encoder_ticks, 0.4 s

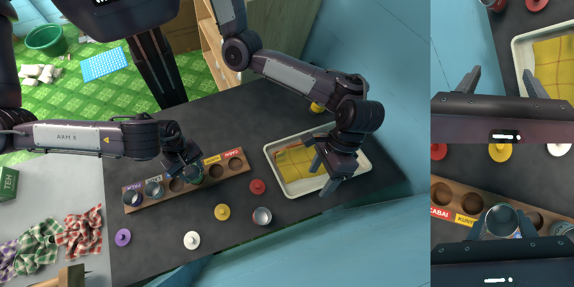R joints 51 25 -78 94 -70 -46 127, 448 -27 93, 26 8 -96, 29 -96 0, 51. L joints 32 0 34 66 -58 -80 -89, 632 290 144, 35 -29 -89, -82 37 -44, 75. Torso joints 816. Base. Camera 654 14 693, -41 10 -91, 40 91 -8
2624,2335,1161,3122,1252,1522,3487,51,2415,2050,2439,2803,1391,1132,1031,75,816,0,0,2048

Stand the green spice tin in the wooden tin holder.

2618,2334,1155,3117,1267,1518,3477,41,2415,2050,2439,2803,1391,1133,1031,75,816,0,0,2048
